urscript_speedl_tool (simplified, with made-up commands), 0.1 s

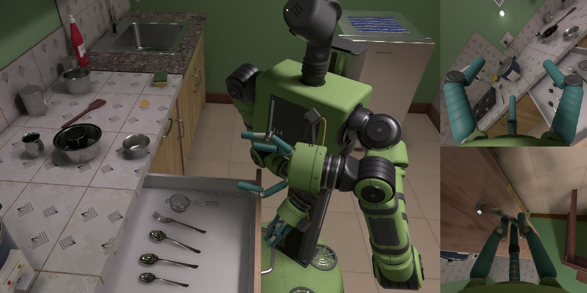R 155 891 647, -53 79 -31, 84 55 -5, 18. L 46 414 496, -93 7 37, 37 30 88, 102. Camera 924, 0 62 78, 100 0 0

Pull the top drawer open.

right: speedl(in_tool([0.000, 0.000, 0.000, 0.00, 0.00, 0.00]), a=5)
right: rq_move(255)
left: speedl(in_tool([0.000, 0.000, 0.000, 0.00, 0.00, 0.00]), a=5)
left: rq_move(0)
